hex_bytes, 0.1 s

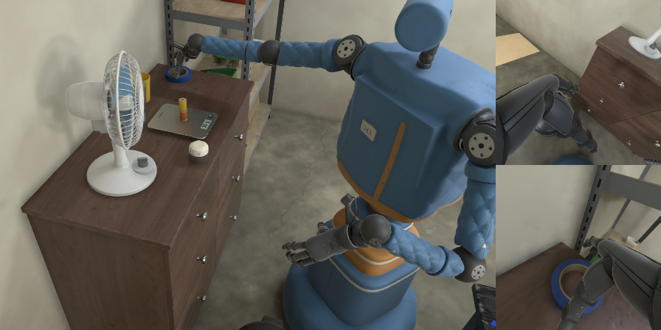R -241 868 1642, -37 93 0, -8 -3 100, 96, tips 16 -37 107, 32 130 106, 6 131 107, -21 131 104. L 220 891 764, -24 65 72, 78 -32 54, 96, tips 17 13 122, 29 -106 123, 6 -107 125, -18 -107 121. Camera 1722, 5 64 77, 100 -7 0

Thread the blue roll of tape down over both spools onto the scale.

7FA7FE8298057F8801019800800800800800800800800800800800800800800800800800800000800800800800800800800800800800800800
